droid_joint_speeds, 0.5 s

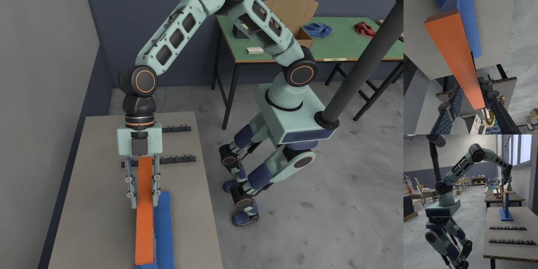R joints 14 51 57 84 -15 44 -57, 575 353 305, 6 57 -82, -100 3 -4, 35. Torso joints 367. Base. Camera 519 610 838, -17 -63 -76, -98 18 7

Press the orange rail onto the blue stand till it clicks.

[-0.02, 0.07, -0.01, -0.07, 0.03, 0.09, 0.00, 1.00, 0.000, 0.000, 0.000, 0.000]
